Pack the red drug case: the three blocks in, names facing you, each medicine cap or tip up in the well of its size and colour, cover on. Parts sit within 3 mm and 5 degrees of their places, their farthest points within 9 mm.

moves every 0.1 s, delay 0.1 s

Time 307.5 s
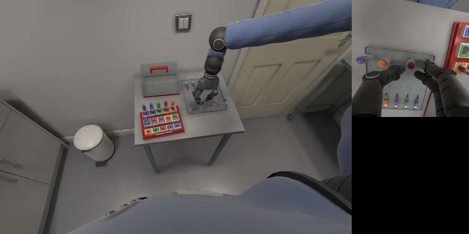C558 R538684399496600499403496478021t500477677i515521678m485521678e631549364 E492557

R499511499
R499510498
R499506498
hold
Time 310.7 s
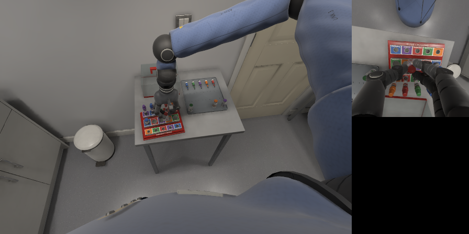C558 R483674369495600499403495478009t500484677i515515678m485515678e590549382 E492557

R464508506499500501500
R483508504
R495507501
R500505499e499503500
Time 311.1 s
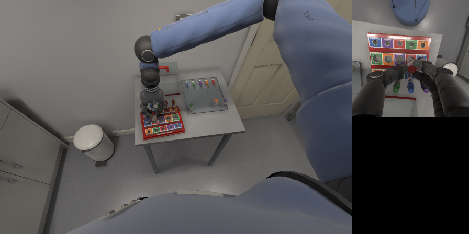C558 R470677371495600497403494478009t500484677i515515678m485515678e574551385 E492557

R500504499
R498503499
R499502499
hold
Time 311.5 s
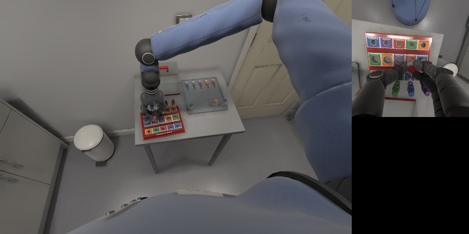C558 R469679371494600497403494478009t500484677i515515678m485515678e573553385 E492557

R500500499
hold
hold
hold
R499499498501500499500
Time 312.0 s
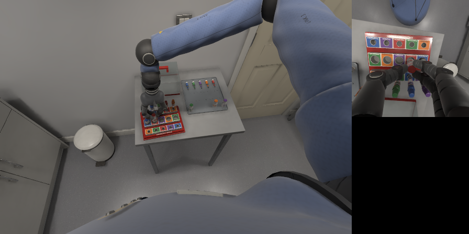C558 R470680371494600498403494478009t500484677i515515678m485515678e573553385 E492557

R499499497
R498501497501500499500
R499503498
R499504498
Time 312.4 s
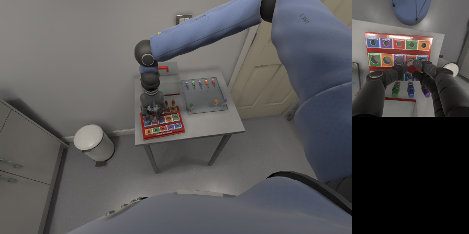C558 R469680371495600499403495478009t500484677i515515678m485515678e572553385 E492557

R500504499
R500504499
R499504499
R499504498
